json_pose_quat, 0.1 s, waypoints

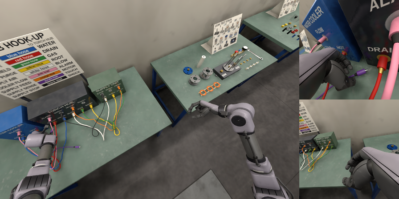R 422 -242 279, -29 63 -72, 95 27 -15, 23, tips 15 28 125, 22 66 125, 5 66 125, -11 40 66, -27 38 59. L 346 766 25, 15 4 -99, -17 -98 -6, 20, tips 15 -28 124, 22 -66 125, 5 -61 124, -11 -40 66, -27 -37 60. Base. Head 0 64. Camera 222 0 874, 44 0 -90, 0 -100 0
{"right": {"position": [0.422, -0.242, 0.279], "rotation": [0.336, -0.580, -0.722, -0.169], "gripper": 0.023, "thumb": [0.015, 0.028, 0.125], "index": [0.022, 0.066, 0.125], "middle": [0.005, 0.066, 0.125], "ring": [-0.011, 0.040, 0.066], "little": [-0.027, 0.038, 0.059]}, "left": {"position": [0.346, 0.766, 0.025], "rotation": [0.024, -0.993, 0.087, -0.071], "gripper": 0.020, "thumb": [0.015, -0.028, 0.124], "index": [0.022, -0.066, 0.125], "middle": [0.005, -0.061, 0.124], "ring": [-0.011, -0.040, 0.066], "little": [-0.027, -0.037, 0.060]}, "base": [0.000, 0.000, 0.000], "head": [0.000, 1.116]}

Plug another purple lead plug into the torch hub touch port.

{"right": {"position": [0.421, -0.242, 0.279], "rotation": [0.335, -0.583, -0.721, -0.167], "index": [0.022, 0.065, 0.125], "middle": [0.005, 0.067, 0.125], "ring": [-0.012, 0.040, 0.066]}, "left": {"position": [0.361, 0.762, 0.014], "rotation": [0.009, -0.994, 0.089, -0.068], "gripper": 0.024, "thumb": [0.015, -0.028, 0.125], "index": [0.023, -0.066, 0.125], "middle": [0.005, -0.070, 0.125], "ring": [-0.012, -0.040, 0.066]}, "head": [0.014, 1.115]}
